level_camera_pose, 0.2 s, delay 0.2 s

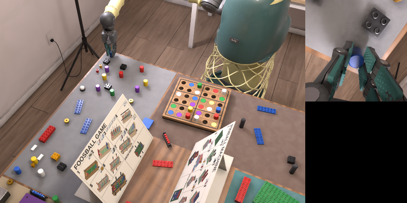R -260 1334 1561, 0 100 -1, -97 0 23, 22. Base. Camera 1373, 0 76 65, 100 1 0
R435833640500600499403500523022 B500500500

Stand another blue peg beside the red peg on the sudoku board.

R435826640500600499403500523016
